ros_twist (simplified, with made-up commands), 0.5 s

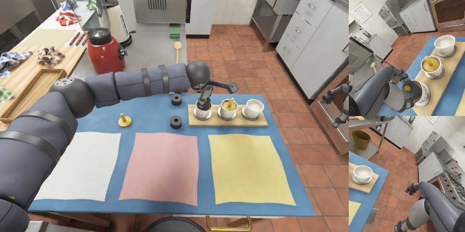R 460 -501 1032, 0 0 -100, 96 -26 0, 86, tips 15 -4 125, 24 97 126, 6 97 125, -10 40 66, -21 39 60. L 579 -119 958, 0 0 -100, -91 42 0, 41, tips 15 -19 124, 24 -75 125, 6 -74 126, -10 -43 56, -22 -42 51. Base. Head 0 52. Camera 126 0 1437, 62 0 -79, 0 -100 0

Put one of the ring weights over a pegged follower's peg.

right_twist: {linear: {x: 0.000, y: 0.000, z: 0.000}, angular: {x: 0.00, y: 0.00, z: 0.00}}
right_gripper: {position: 0.086}
right_thumb: {thumb_x: 0.000, thumb_y: 0.000, thumb_z: 0.000}
right_index: {index_x: 0.000, index_y: 0.000, index_z: 0.000}
right_middle: {middle_x: 0.000, middle_y: 0.000, middle_z: 0.000}
right_ring: {ring_x: 0.000, ring_y: 0.000, ring_z: 0.000}
right_little: {little_x: 0.000, little_y: 0.000, little_z: 0.000}
left_twist: {linear: {x: -0.001, y: 0.000, z: -0.012}, angular: {x: 0.00, y: 0.00, z: 0.00}}
left_gripper: {position: 0.027}
left_thumb: {thumb_x: 0.000, thumb_y: 0.000, thumb_z: 0.000}
left_index: {index_x: 0.000, index_y: 0.000, index_z: 0.000}
left_middle: {middle_x: 0.000, middle_y: 0.000, middle_z: 0.000}
left_ring: {ring_x: 0.000, ring_y: 0.000, ring_z: 0.000}
left_little: {little_x: 0.000, little_y: 0.000, little_z: 0.000}
cmd_vel: {linear: {x: 0.000, y: 0.000}, angular: {z: 0.000}}
head: {pan: 0.00, tilt: 0.00}
